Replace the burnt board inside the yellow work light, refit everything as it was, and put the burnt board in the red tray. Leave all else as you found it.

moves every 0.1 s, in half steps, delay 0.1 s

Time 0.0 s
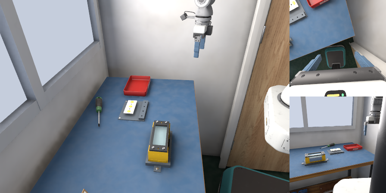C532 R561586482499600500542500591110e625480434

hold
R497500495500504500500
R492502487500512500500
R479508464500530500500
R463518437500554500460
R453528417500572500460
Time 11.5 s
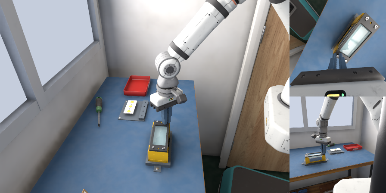C532 R516623400500600500429500430008e583501408

R500500500500388500510
R500500500500470500508
R500500500500562500500
R500500500500618500500
R500500500502630500500
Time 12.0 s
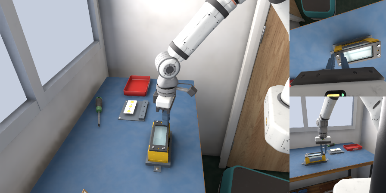C532 R516623400500600500449500414015e583501409

R500500500502630500500
R500500500502628500500
R502500500500628500500
R502500500500628500500
R500500500502630500500
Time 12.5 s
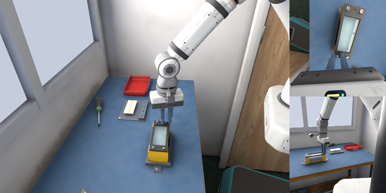C532 R516623400500600500400500509015e583501409

R500500500502630500500
R500500500502630500500
R500500500500628500500
R500498500500628500500
R500500500502628500500
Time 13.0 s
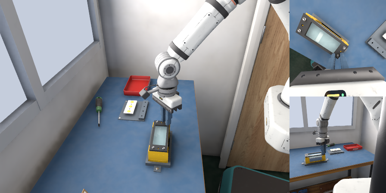C532 R516623400500600500465500594015e583501408

R500500500502630500500
R500500500502630500500
R500500500500630502500
R502500500500628502500
R502498500500628500500
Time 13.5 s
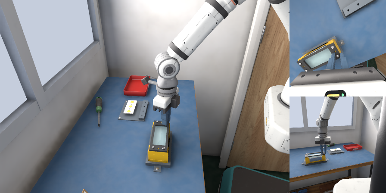C532 R516623401500600500569500572015e583501409

R500498500502628500500
R498500500502630500500
R500500498502630500500
R500500500500630500500
R500500500500628500500
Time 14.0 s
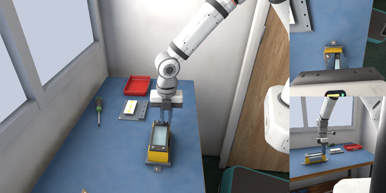C532 R516623400500600500595500469015e583501408

R500500500502628500500
R500500500502620500500
R502500500502580502500
R502500500500534502500
R500498500500506500500
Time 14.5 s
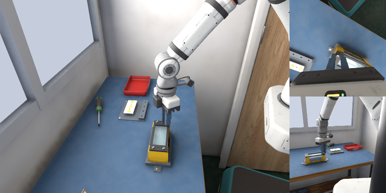C532 R516623401500600500534500406015e583501408

hold
hold
R502500500500450500485
R502500500500400500500
R500500500498372500500
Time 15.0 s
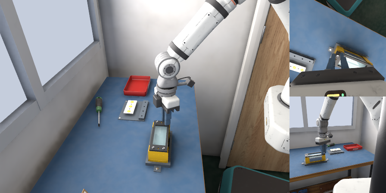C532 R516623401500600500552500415015e583501408

R500500500498372500500
R500498500498372500500
R500498500500370500500
R500498500500370500500
R500498498498372500500
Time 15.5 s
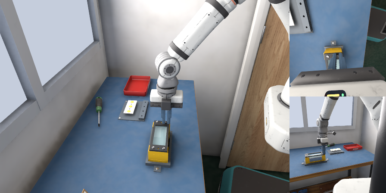C532 R516623401500600500600500499008e583501408

R500498498498372498500
R500498500500370498500
R500498500500370500500
R500498500498370500500
R502498500498372500500
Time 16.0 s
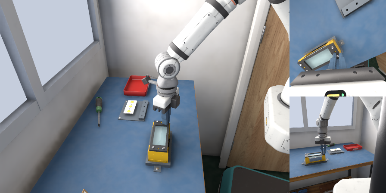C532 R516623400500600500534500594008e583501408

R502498500498372500500
R502498500500372500500
R500498500500370500500
R500498500500370500500
R500498500500370500500
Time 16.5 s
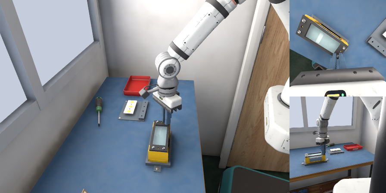C532 R516623400500600500430500571008e583501408

R500498500500372500500
R500498500498372500500
R500498500498370500500
R500498500500370500500
R500498500500370500500
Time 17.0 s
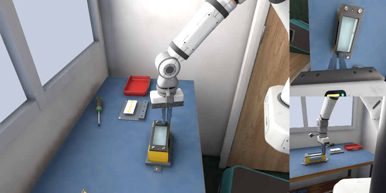C532 R516623400500600500405500468008e583501408

R500498500500372500500
R500498500498372500500
R500500500498388500510
R500500500500470500507
R500500500500562500500
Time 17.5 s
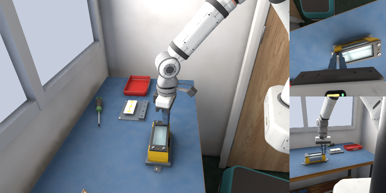C532 R516623400500600500478500402015e583501408

R500500500500616500500
R500498500500628500500
R502500500502630500500
R502500500502630500500
R500500500502630500500
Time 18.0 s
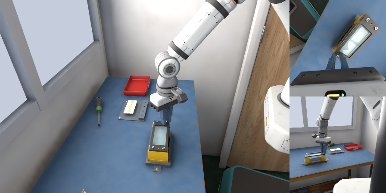C532 R516623401500600500406500465015e583501408

R500498500500628500500
R500500500500628500500
R500500500500630500500
R500500500502630500500
R500500500502628500500
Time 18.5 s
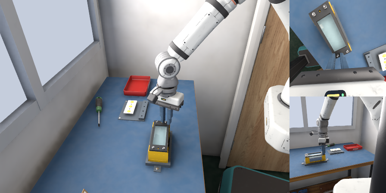C532 R516623401500600500420500561015e583501409

R502500500502628500500
R500500500500630500500
R500498500500630500500
R500498500500628500500
R500500500502628500500
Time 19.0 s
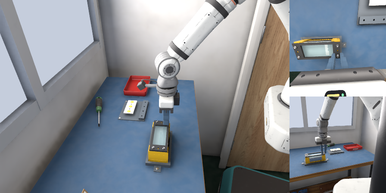C532 R516623401500600500531500595015e583501409

R500500500502630500500
R500500500502630500500
R502498500500628502500
R502500500500628502500
R500500500502622500500
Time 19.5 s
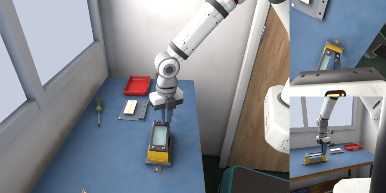C532 R516623401500600500599500514015e583501409

R498500500502580500500
R500500498500532500500
hold
R500498500500500500500
hold
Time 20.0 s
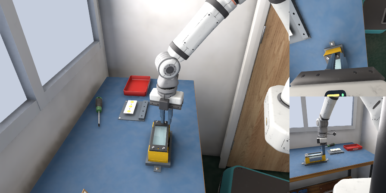C532 R516623400500600500595500467015e583501408

hold
R502500500500450500485
R502500500498400500500
R500500500498374500500
R500500500498372500500
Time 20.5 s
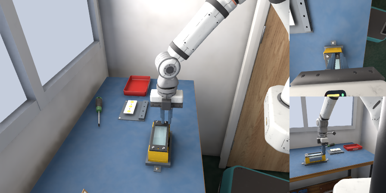C532 R516623400500600500599500510009e583501409

R500500500500370500500
R500500500500370500500
R500500500500370500500
R500500500498372500500
R500500500498372498500
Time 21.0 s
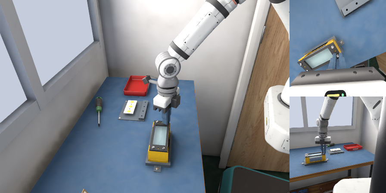C532 R516623401500600500534500594008e583501408

R500500500500372500500
R500500500500370500500
R500500500500370500500
R500500500500370500500
R500500500498372500500
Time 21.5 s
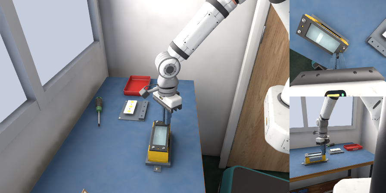C532 R516623401500600500430500571008e583501408

R500500500498372500500
R500500500498370500500
R500500500500370500500
R500500500500372500500
R500500500500372500500
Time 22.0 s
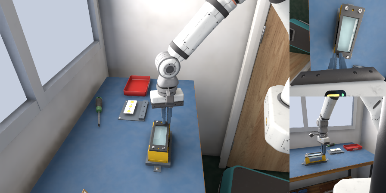C532 R516623401500600500405500468008e583501408

R500500500498370500500
R500500500498370500500
R500500500500388500510
R500500500500470500507
R500500500500562500500
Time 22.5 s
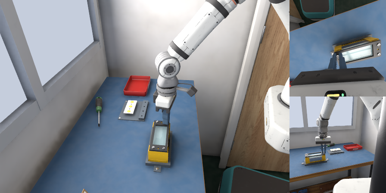C532 R516623401500600500479500402008e583501408

R500500500500618500500
R500498500502630500500
R500498500502630500500
R500500500502628500500
R500500500500628500500
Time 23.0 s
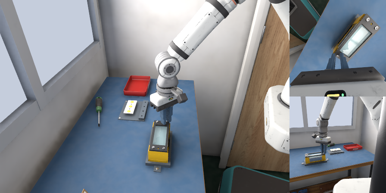C532 R516623401500600500406500465015e583501408

R500500500500628500500
R500500500502630500500
R500500500502630500500
R500500498502630500500
R502498500500628500500
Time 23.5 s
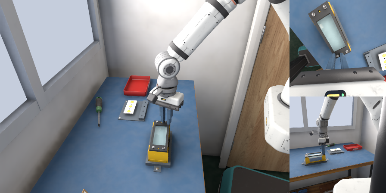C532 R516623400500600500428500569015e583501408

R502500500500628500500
R500500500502628500500
R500500500502630500500
R500498500502630500500
R500498500500630502500
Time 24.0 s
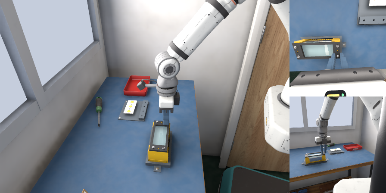C532 R516623400500600500531500595015e583501408

R500500500500628502500
R500500500502628500500
R500500500502628500500
R500500500500630500500
R502500500500630500500
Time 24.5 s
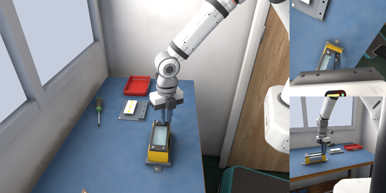C532 R516623400500600500599500514015e583501408

R500498500502630500500
R500500500502628500500
R500500500502628502500
R502500500500620502500
R500498498500580500500
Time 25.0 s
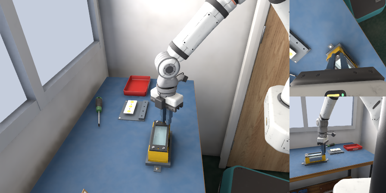C532 R516623401500600500555500417015e583501408

R500500500500534500500
hold
hold
hold
R500498500500500500485
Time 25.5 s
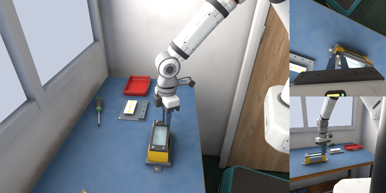C532 R516623401500600500533500406015e583501409

hold
hold
hold
hold
hold
R500500500500472500500
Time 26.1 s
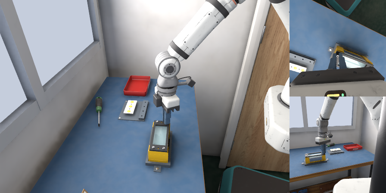C532 R516623401500600500533500406007e583501409

R500500500500424500500
R500500500500388500500
R500500500500374500500
R500500500498372500500
R500500500498370498500
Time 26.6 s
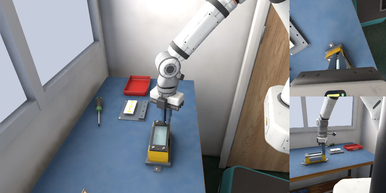C532 R516623401500600500594500466007e583501408

R500500500498370498500
R500500500500370500500
R500500500500372500500
R500500500498372500500
R500500500498372500500
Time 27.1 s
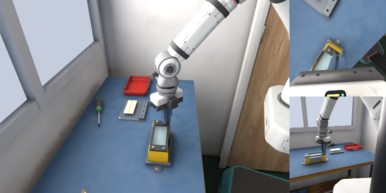C532 R516623401500600500572500570007e583501408

R500500500498370500500
R500500500500370500500
R500500500500370500500
R500500500500372500500
R500500500500372500500
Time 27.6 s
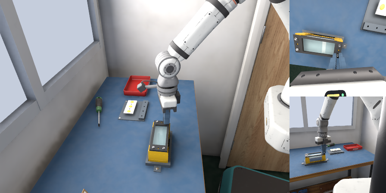C532 R516623401500600500468500595007e583501408

R500500500498372500500
R500500500498370500500
R500500500500370500500
R500500500500370500500
R500500500500372500500
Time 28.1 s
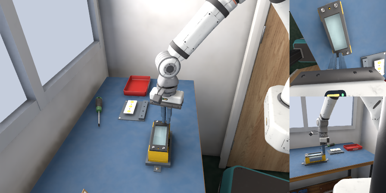C532 R516623401500600500401500512007e583501408

R500500500498372500500
R500500500500370500500
R500500500500370500500
R500500500500370500500
R500500500498372498500
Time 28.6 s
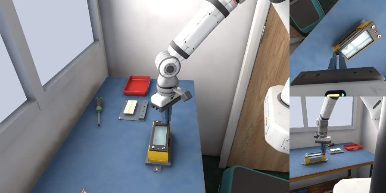C532 R516623401500600500446500416007e583501408

R500498500498398498500
R500496500500446500500
R500494500
hold
R500498500500500500500
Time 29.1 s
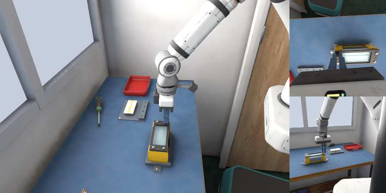C532 R516622401500600500489500401007e583501408

hold
hold
R500482500
R500468500500504500500
R495468507500522500500
R488482514500546500500
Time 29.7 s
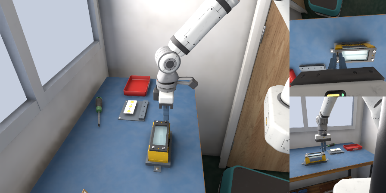C532 R516617401500600500484500401007e586499409

R475492526500578500500
R470496534500604500500
R469500540500618500500
R467502539502622500500
R467500539502624500500
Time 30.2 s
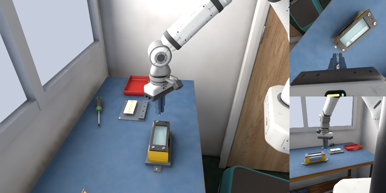C532 R509616409500600500414500448007e582502413

R467500539502624500500
R467500539502624500500
R467502539502622500500
R467510539502622500500
R467522539502624502500
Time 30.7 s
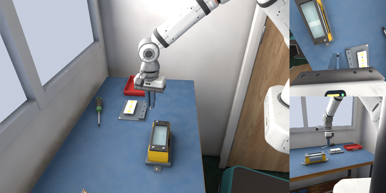C532 R500617419500600500414500551007e577507418

R467544539502624500500
R469560540500622500500
R472564536500610500500
R477552531502594502500
R485532518502560502500
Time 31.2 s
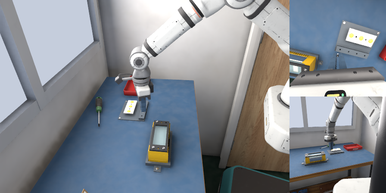C532 R493630428501600500495500600007e568518423

R492516509500530502500
R498506502500510500500
hold
hold
hold
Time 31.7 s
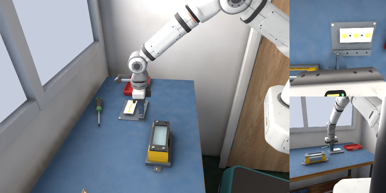C532 R492632429500600500508500600007e566520423

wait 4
R502502500
R502506500
R502510500
R500512500
R500512500
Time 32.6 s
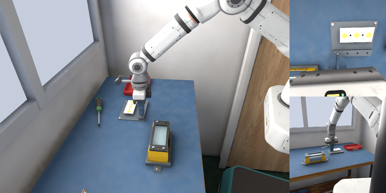C532 R492634429500600500508500600007e566521423

R500512500
R500510500
R500510500
R500510500
R500510500
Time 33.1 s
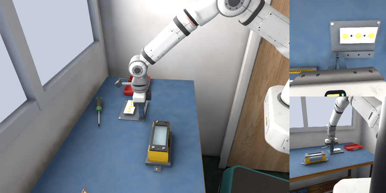C532 R492636430500600500508500600007e565522423

R500500500
hold
hold
hold
hold
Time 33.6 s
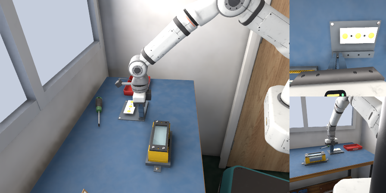C532 R492636430500600500508500600007e565522423

hold
R502500500500500500510
R502500500500500500508
hold
hold
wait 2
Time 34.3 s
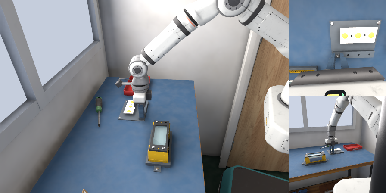C532 R492636430500600500508500600015e565522423

R501482496500506500500
R502462486500516500500
R506430461500546502500
R510416435502578500500
R514430413502602500500
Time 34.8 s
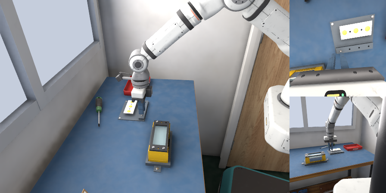C532 R493625423500600500537500593015e570514419

R518462404500614500500
R518490400500620500500
R518498400500622500500
R518504400500622500500
R518504400500622502500
